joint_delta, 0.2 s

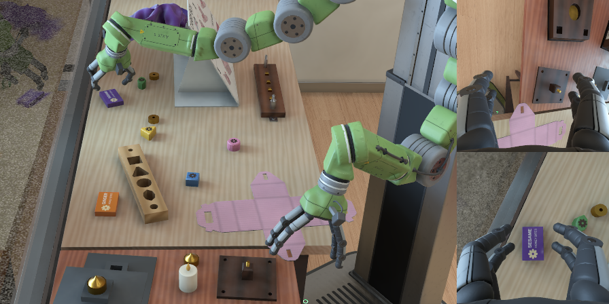R joints 43 42 10 46 126 96 -63, 484 -712 67, -7 -49 -87, -99 14 0, 67, tips 18 -42 147, 18 42 147, -18 42 146, -18 -41 147. L joints 4 -13 45 95 131 133 -80, 519 231 116, 37 3 -93, 83 -46 31, 126, tips 18 74 147, 18 -74 147, -18 -74 147, -18 74 147. Torso joints 700. Base. Camera 1355 1088 1175, -49 -66 -57, -82 57 3

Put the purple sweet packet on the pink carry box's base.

R500529460459514445550501t500500500i500500500m500500500r500500500 B500500500
